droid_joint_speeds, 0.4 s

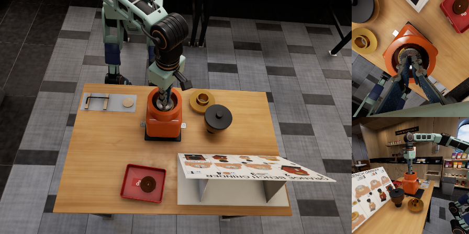R joints 15 62 74 68 -58 88 -7, 603 192 215, 0 0 -100, 82 -57 0, 8. Torso joints 315. Base. Camera 1004 183 850, -46 6 -89, -1 100 8

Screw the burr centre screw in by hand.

[-0.01, -0.03, -0.06, 0.01, 0.05, -0.04, 0.32, 0.83, 0.000, 0.000, 0.000, 0.000]
